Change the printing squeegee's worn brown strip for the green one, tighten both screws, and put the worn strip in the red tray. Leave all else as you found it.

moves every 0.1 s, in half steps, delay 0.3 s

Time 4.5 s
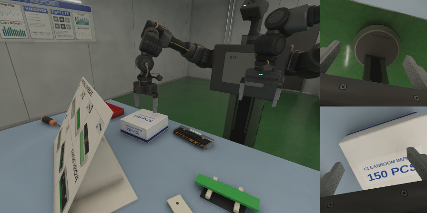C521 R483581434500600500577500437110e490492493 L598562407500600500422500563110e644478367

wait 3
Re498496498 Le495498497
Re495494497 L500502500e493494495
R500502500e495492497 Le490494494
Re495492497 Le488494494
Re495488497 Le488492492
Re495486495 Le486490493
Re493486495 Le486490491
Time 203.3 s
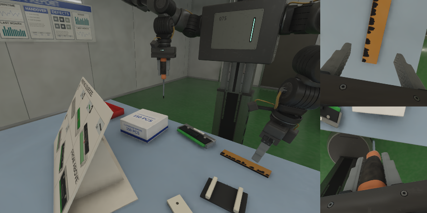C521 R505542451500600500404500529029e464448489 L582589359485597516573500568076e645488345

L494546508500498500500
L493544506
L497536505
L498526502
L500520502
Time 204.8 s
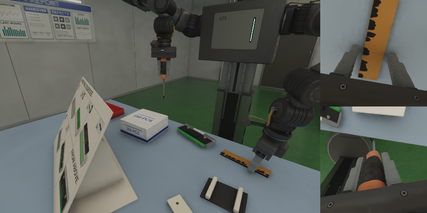C521 R505542451500600500404500529029e464448488 L580602361484597516572500570052e641498347

L500500500500500500490
L500500500500500500490
L498490500500500500490e498488498
L494472501e497476497
L482458502500496500500e489468496
L463452500500486498500e475474500
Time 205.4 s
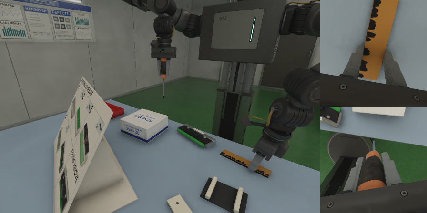C521 R505542451500600500404500529029e464447488 L580602361484597516572500570035e641497347

L442452499498470498500e462480503
R500500500 L428456498497450497500
L426462499497436497500
L432468497498430498500
L438470498500428500500
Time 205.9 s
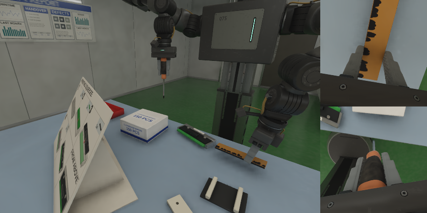C521 R505542451500600500404500529029e464448488 L569591361483598512555500583035e634491347

L438470498500428502500
L434468497499432504500e446492516
L428466498499440504500e439488520
L432466497499456504500e443484519
Re504496501 L449476500500472502500e456492514
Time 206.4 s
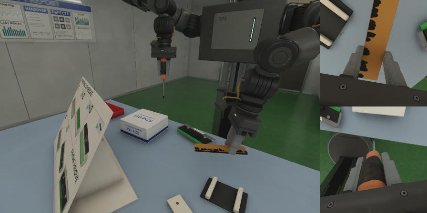C521 R505542451500600500404500529029e464447488 L552582360479598499495500600035e621491351

L469482499500486502500
hold
L500500500
hold
hold
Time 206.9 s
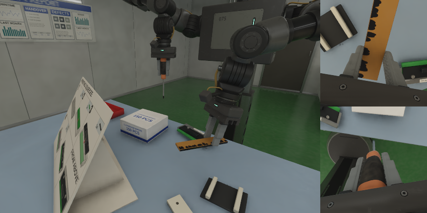C521 R505542451500600500404500529029e464447488 L540577360479597494472500596035e611489354

hold
B501500495
B503500486
B505500475
L496500501 B508500465
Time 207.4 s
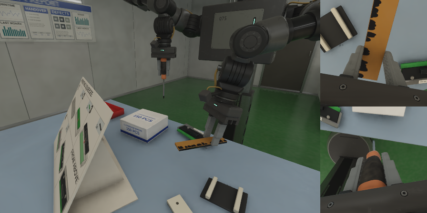C521 R505542451500600500404500529029e464447489 L540577360478597494473500596035e611489354

R497500503 B510500456
L497500503 B511499449
L498500502 B513499441
B514499436
R500500502 B515499430
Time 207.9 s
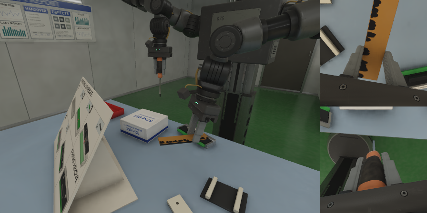C521 R497542463500600500410500543029e462447506 L518577368478597497487500599035e588489352

B516499425
L498498502 B517499423
B518499421
R500498502 B518499420
B517499421
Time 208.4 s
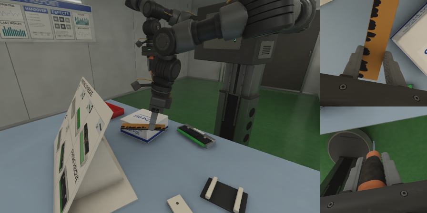C521 R487542489500600500424500565029e465447540 L482577392478597503514500599035e545489357

R502498502500500502500 B517499423
B516499429
B515499433
B513499438
B512499446
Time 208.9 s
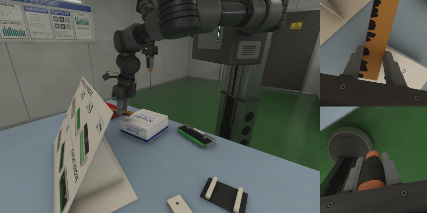C521 R485542516500600500445500583029e478447573 L454577424480597509540500592035e501489376

B510499454
R500498498 L502500498 B508499464
B506499473
R501498496 B504500482
R501500496 L503498493 B502500492
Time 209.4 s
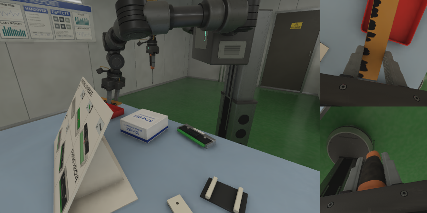C521 R488542537500600500463500593029e493447593 L438577453482597513558500581035e476489395

hold
L502498498
hold
hold
hold
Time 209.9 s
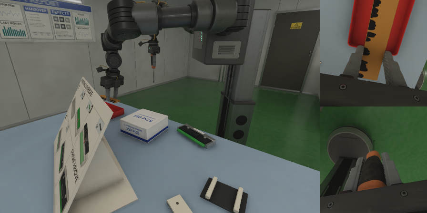C521 R489543541500600500468500595029e495447595 L436577459482597514562500579035e472489398

L487516513
L471532527
L455552543
L448560549500502502500
L458560540
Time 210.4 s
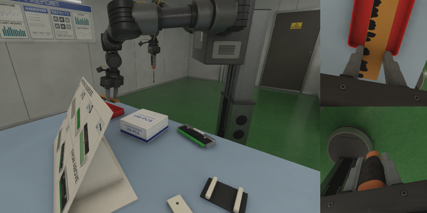C521 R489542540500600500468500595029e495447595 L433580462483598514562500578035e472491402

L473550525
L486544511
L495542505
L498538502
L500534500
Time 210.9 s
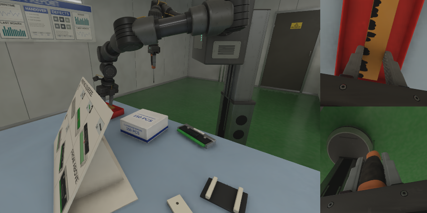C521 R489543541500600500467500595029e495447595 L424593470483597514563500578035e472501418

L500520500
L500508500
hold
hold
hold
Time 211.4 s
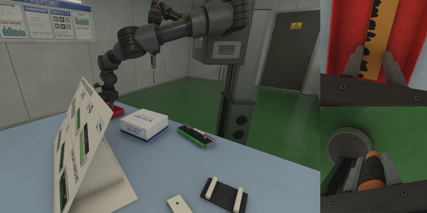C521 R489543541500600500467500595029e495447595 L424601471482597514563500578035e474506420

L500498500500500500519
hold
hold
hold
hold
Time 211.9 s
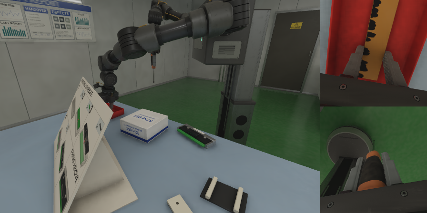C521 R489543541500600500468500595029e495447595 L424601471482597514563500578043e474506421

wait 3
R502500489 L502490500
R501504469 L504470499
R501510442 L508454498e490464482
R500514418500498500500 L514448499
R500516403 L531446501504502501500
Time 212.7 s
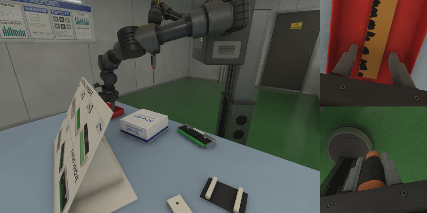C521 R489543537500600500468500595029e493447593 L424597471482597514563500578054e473504419

R502516401498498502500 L554446504512506506500
R503516399498498502500e465506393 L574448510523512509500
R503516399498496502500e471508392 L589452510532516515500
R502516401e478512394 L589456512537518520500
R500516403e483516401 L581460514542520523500
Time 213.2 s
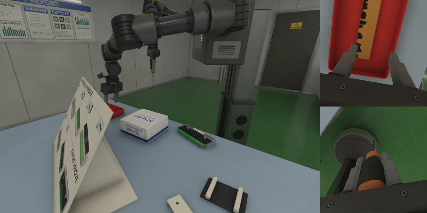C521 R489547515499600500466500594029e482449568 L434585472479595523566497575054e472497403

R500514418e491514416 L573464516545522525500
R501510440 L567466513545520527500
R501506467 L560466513543520527500
R501502487 L558464513544518529500
L560464513544516531500e580572430
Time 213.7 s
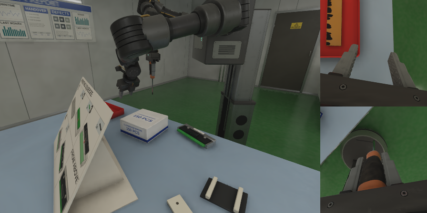C521 R489551492499600500465499594029e478452544 L455575475468575558579487559054e484506374

R500500502500498500500 L564464510544514533500
L570460509544514533500
L579456506545512535500
L587452505540510532500
L594452505533506527500e568552482
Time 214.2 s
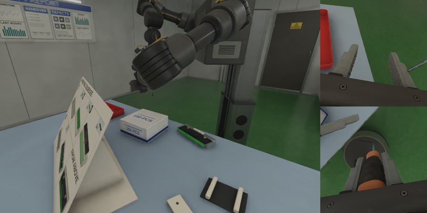C521 R489552491498600500464500593029e478452543 L473563478464534587591491541054e503523357

L583458505525504521500
L561472505518502514500
L535484502
L517494502
hold
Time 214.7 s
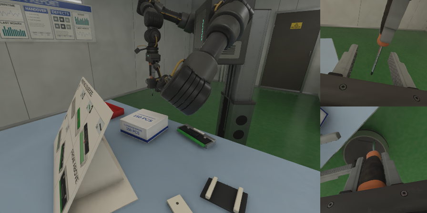C521 R489551491498600500464500593029e477452543 L492554478464508593593499536054e519535352

hold
hold
hold
L494502518
L486502536
L481502550
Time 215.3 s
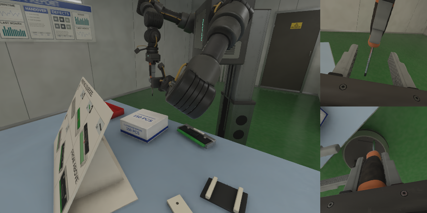C521 R489552491498600500464500593029e478452543 L494553479464506593593500536054e520536352

L480502554
L483502549
L486502538
L493502522
hold
